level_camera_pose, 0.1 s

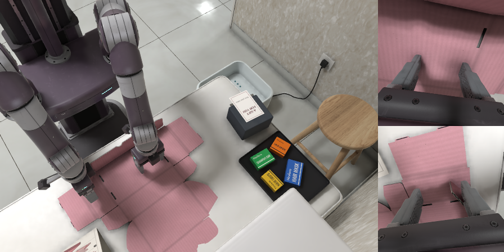R -298 1005 323, 3 100 -5, -60 6 80, 70. L -108 1042 429, 0 100 0, 79 0 61, 70. Base. Camera 1754, 2 88 48, 100 -2 0
R426751331503600495440506580070 L473760357500600500579500561070 B500500500

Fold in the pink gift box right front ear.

R434751332504600494441507580070 L473763358500600500580500560070
